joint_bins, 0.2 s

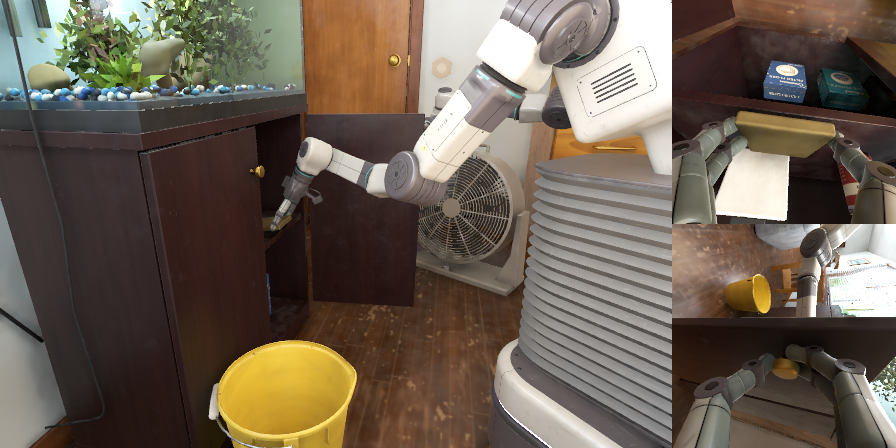R joints 86 13 -45 54 115 -88 -83, 745 23 650, -35 89 -30, -11 28 95, 15, tips 0 -18 145, 12 10 142, -12 18 147. L joints 57 15 -12 65 -5 -72 -32, 815 465 456, 36 35 -87, -76 65 -5, 90, tips 0 56 145, 12 -55 147, -12 -49 147. Torso joints 23. Camera -270 887 852, 82 -47 -34, -50 -87 -1

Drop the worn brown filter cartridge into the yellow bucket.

128 128 128 128 128 128 128 1 128 128 128 128 128 128 128 128 128 128 128 128 128 128 128 128 153 128 128 128 128 128 128 128 128 128 128
